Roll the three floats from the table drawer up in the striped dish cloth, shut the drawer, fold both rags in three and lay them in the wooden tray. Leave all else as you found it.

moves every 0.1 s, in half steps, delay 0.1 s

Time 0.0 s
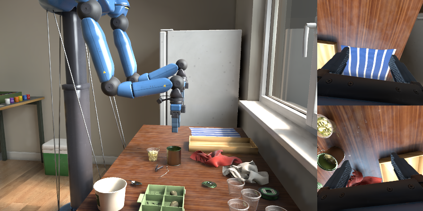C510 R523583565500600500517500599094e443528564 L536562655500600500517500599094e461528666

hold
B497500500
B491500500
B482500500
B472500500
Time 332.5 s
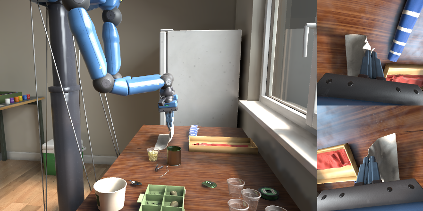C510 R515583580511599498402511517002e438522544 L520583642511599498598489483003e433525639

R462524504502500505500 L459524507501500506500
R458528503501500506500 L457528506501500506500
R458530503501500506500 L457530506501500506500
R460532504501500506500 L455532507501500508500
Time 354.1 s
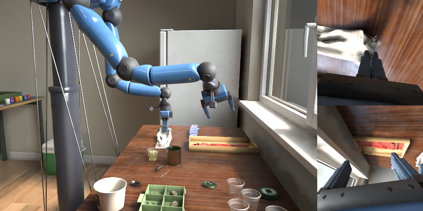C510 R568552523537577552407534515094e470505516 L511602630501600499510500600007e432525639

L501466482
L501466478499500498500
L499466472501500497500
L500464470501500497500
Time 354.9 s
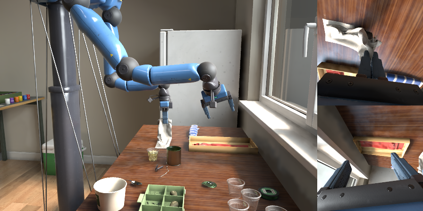C510 R568552523537577552407534515094e470505516 L511587619505600499510500600007e431525639

L503462466498500496500
L503460468498500496500
L503456468499500494500
L504454465499498494500
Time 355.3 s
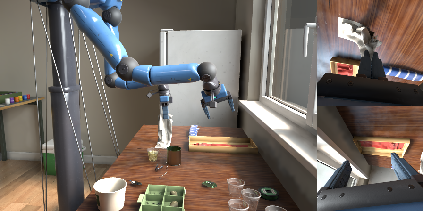C510 R568552523537577552407534515094e470505516 L512576611509600498510501600007e432525639

L504452465497498493500
L506450464496496491500
L507450466498496490500
L508450468498494490500
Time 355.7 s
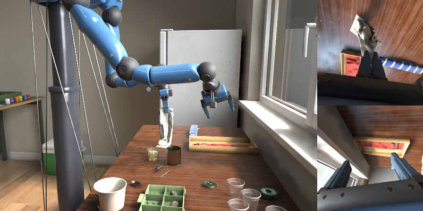C510 R568552523537577552407534515094e470505516 L513566603516599497507502600007e434525638

L509454472496492491500
L511460475496492491500
L516468482496492491500
L519474489496492491500
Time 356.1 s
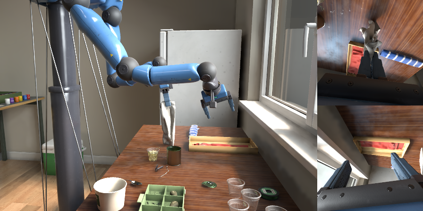C510 R568552523537577552407534515094e470505516 L515557597522597496503504600007e436525637

L524478496494490492500
L530480498494486492500
L536482502491480491500
L538486503490478491500
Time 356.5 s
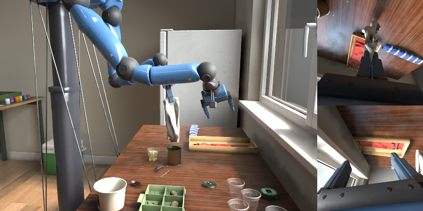C510 R568552523537577552407534515094e470505516 L520552596529596494495507600007e438525636

L525492502
L509496500499496498500
L500498500
hold
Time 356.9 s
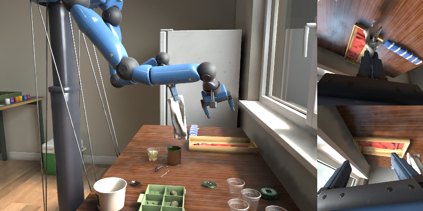C510 R568553523537577552407534515094e470505516 L526550596533594493485512598007e441525635

hold
hold
hold
L525494502494488496500
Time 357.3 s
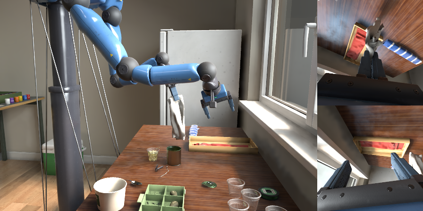C510 R568552523537577552407534515094e470505516 L526550596534594493485512598007e441525635

L547488503488474492500
L559484505485468491500
L561486504484468489500
L563488503483468490500
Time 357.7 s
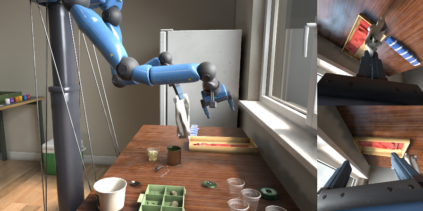C510 R568552523537577552407534515094e470505516 L534548597539592492470520593007e445524633

L563490503483468492500
L561490504485470491500
L560492502485472491500
L559494500485474491500
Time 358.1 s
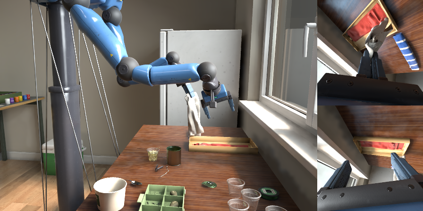C510 R568552523537577552407534515094e470505516 L548545597547588492451534580007e452523631

L556496499485478491500
L554496498486480493500
L551496497486480493500
L551498497483480492500
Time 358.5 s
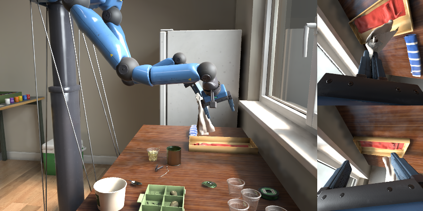C510 R568552523537577552407534515094e470505516 L561545597553584491440545566007e459521629

L550500495483482492500
L550500495485482491500
L552500494485482491500
L552498494483482492500
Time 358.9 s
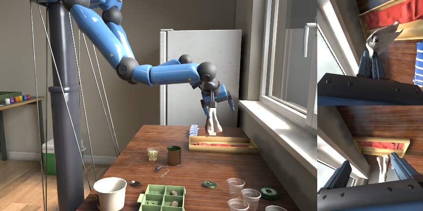C510 R568552523537577552407534515094e470505516 L574545596560579489434557548007e467518627

L550500495483482492500
L552500494483482492500
L552500494485484491500
L550500495486486493500
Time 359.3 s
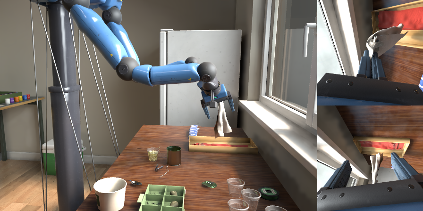C510 R568552523537577552407534515094e470505516 L586545594566574488432566531007e473515626

L548500494486488493500
L547500492488490492500
L543502494490490493500
L540502496493492494500
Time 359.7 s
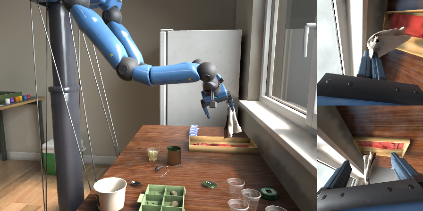C510 R568552523537577552407534515094e470505516 L597545593571569487433572518007e480511624

L537502495494494496500
L533502494494496496500
L531502495494496496500
L526504495
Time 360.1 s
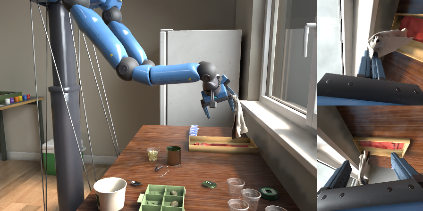C510 R568552523537577552407534515094e470505516 L605546592573567487434574512007e485507623

L524504496497498499500
L523504497497498497500
L520502496497498497500
L516502497
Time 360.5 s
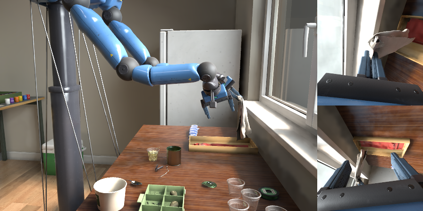C510 R568552523537577552407534515094e470505516 L611547591575565487435576509007e490503621

L514500498499498498500
L510502498
L507500497497500499500
L504500498
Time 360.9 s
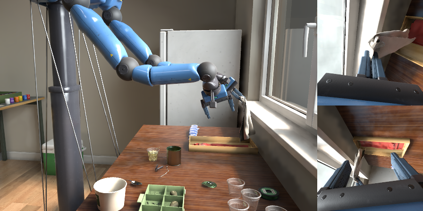C510 R568552523537577552407534515094e470505516 L614548590576564487436577507007e494500620

hold
hold
hold
hold
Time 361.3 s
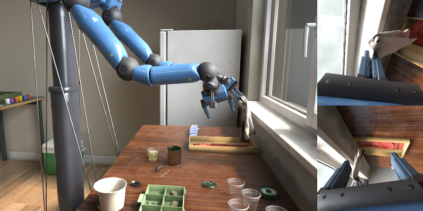C510 R568552523537577552407534515094e470505516 L615548590576564487436577507007e494499620

hold
hold
hold
hold
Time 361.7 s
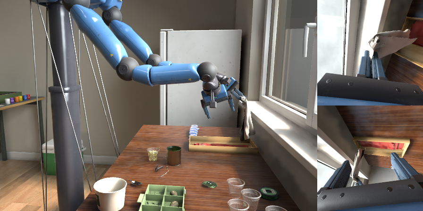C510 R568552523537577552407534515094e470505516 L615548590576564487436577507007e494499620

hold
hold
hold
hold
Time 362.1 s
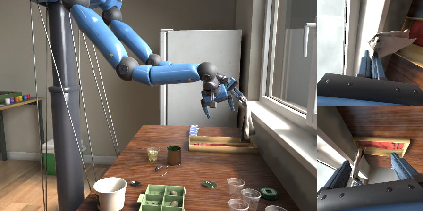C510 R568552523537577552407534515094e470505516 L615548590576564487436577507007e494499620

hold
hold
hold
hold
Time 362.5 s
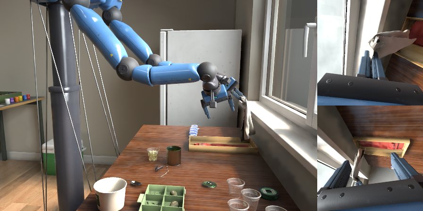C510 R568552523537577552407534515094e470505516 L615548590576564487436577507007e494499620

R500498500
Re499512498 Le498512501
Re497520499 L500498500e498522501
Re497524499 Le498524501
R500496500e500524500 Le498526501
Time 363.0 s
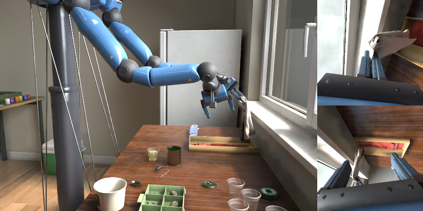C510 R568552523537577551407534515094e470507516 L615548590576564487436577507007e494502621

Re500526500 L498498501e498530501
Re502530499 Le498532501
Re502532499 Le500534500
Re504534498 L500498500e502536499
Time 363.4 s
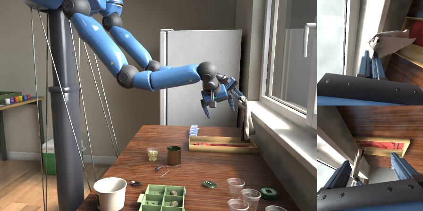C510 R568552523537577551407534516094e470515516 L614548590576564487436577507007e493510621

Re504536498 Le502536499
Re505536498 Le504536498
Re505534498 Le504536498
Re507534497 Le505534498
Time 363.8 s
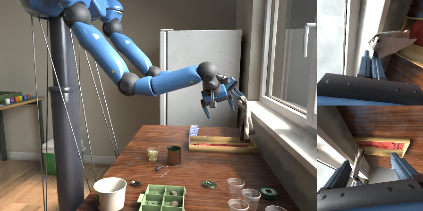C510 R568552523537577551407534516094e472523516 L615548590576564487436577507007e494519621

Re507534497 Le505534498
Re507534497 Le505534498
Re509532496 Le507534497
Re509532496 Le507532497
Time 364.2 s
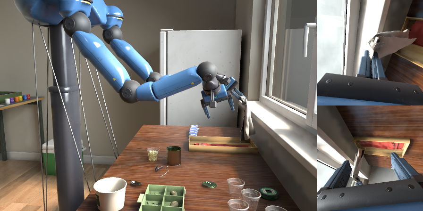C510 R568552523537577551407534516094e473528515 L614548590576564487436577507007e495525620

Re509532496 Le507532497
Re509532496 Le509532496
Re511530495 Le509530496
Re509526496 L500500500e507526497
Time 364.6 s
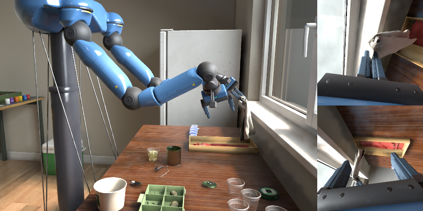C510 R568552523537577551407534516094e476537514 L614548590576564487436577507007e497534620

R500500500e507520497 Le507520497
Re505516498 Le505516498
Re504512498 Le504512498
hold
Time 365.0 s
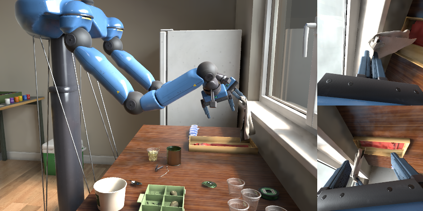C510 R568552523537577551407534516094e477540514 L615548590576564487436577507007e498537619

R498502501e502508499 Le502506499
hold
hold
R500498500
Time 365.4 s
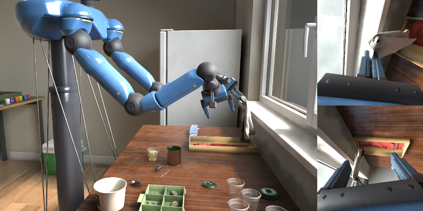C510 R568552523537577552407534516094e478542514 L615548590576564487436577507007e498539619

hold
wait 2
L501502506500496500500
L501504513501494502500
L501506517503490501500
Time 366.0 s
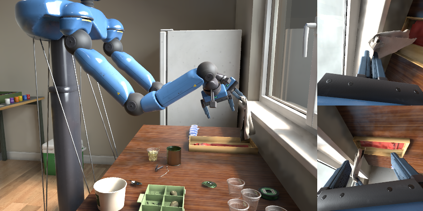C510 R568552523537577552407534515094e478541514 L615548591576564488436577506007e499538619

L503508521503486501500
L504510520501486502500
L505510517499486503500
L511512515500486504500
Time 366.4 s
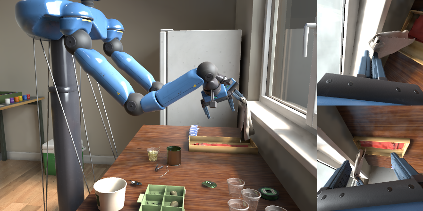C510 R568552523537577552407534515094e478541514 L616550595575565496434576500007e499538619

L517512510502488504500
L519510505501492502500
L520506500
L522502499
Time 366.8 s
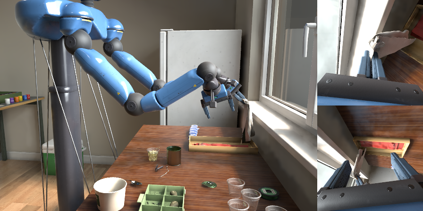C510 R568552523537577552407534515094e478541514 L619553597574567502433574496007e502534618

L519500498
L514500498
L512498497
hold
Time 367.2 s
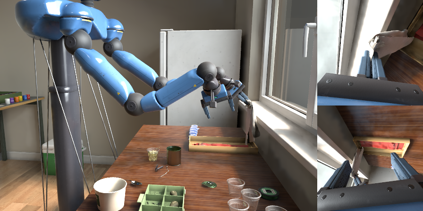C510 R568552523537577552407534515094e478541514 L624553596574567502433574495007e505529617

L500500500
hold
hold
hold
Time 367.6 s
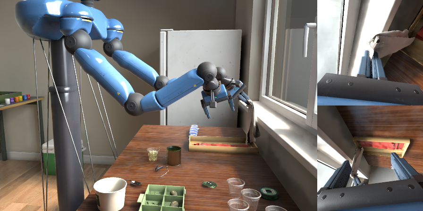C510 R568552523537577552407534515094e478541514 L624553596574567502433574496007e505529617

hold
hold
hold
hold
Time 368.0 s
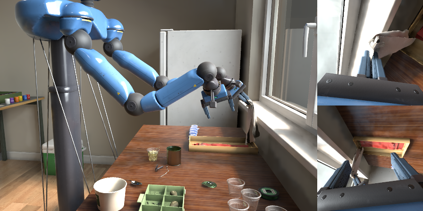C510 R568552523537577552407534515094e478541514 L624553596574567502433574496007e505529617

hold
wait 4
L502500499
L506500499
L508500499
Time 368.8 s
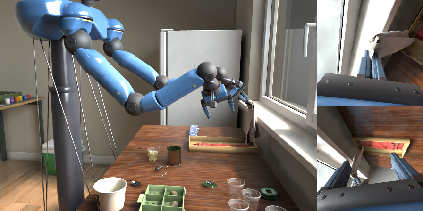C510 R568552523537577552407534515094e478541514 L624554596574567502433574496007e505529617

L506502499
L502504499
L496506502
L492508501
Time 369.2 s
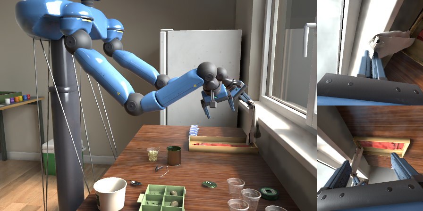C510 R568552523537577552407534515094e478541514 L626554596574567502433574495007e506528617

L488508503
L483508501
L480510500499500503500
L476512500499500507500
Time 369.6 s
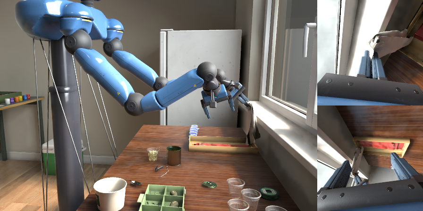C510 R568552523537577552407534515094e478541514 L622557596573568502432573495007e504532618

L472512501500500509500
L468516501500500509500
L466518502500500509500
L466518502500502509500
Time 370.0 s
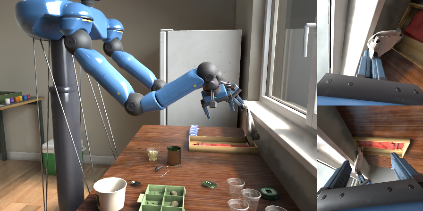C510 R568552523537577552407534515094e478541514 L615560597569573501427569495007e500536618

L467518499500502509500
L467520499500500509500
L467522499500500509500
L468524501498502510500
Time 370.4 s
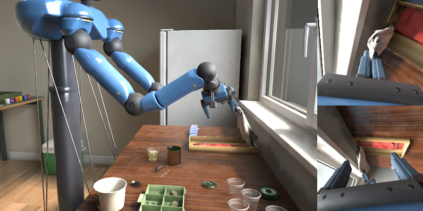C510 R568552523537577552407534515094e478541514 L609564596564576501424564496007e498539619

L466524502499502512500
L468524501501500513500
L469526499500500511500
L469526499499500512500
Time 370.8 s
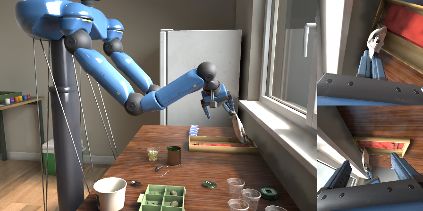C510 R568552523537577552407534515094e478541514 L601571597557582500418557496007e494543620

L470528500499500513500
L472528501501502513500
L473528499500502511500
L473528499499500512500
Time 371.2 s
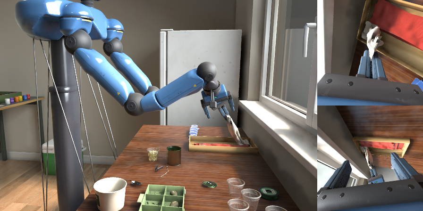C510 R568552523537577552407534515094e478541514 L594577596549587499413549497007e491545620

L473530499499500513500
L474532501501502513500
L473532499501502513500
L473532499499500513500
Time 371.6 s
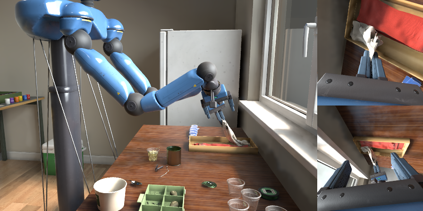C510 R568552523537577552407534515094e478541514 L589583596542591499409542498007e490546621

L473530499500500515500
L476532500500502515500
L475532498500502515500
L473532499501502517500
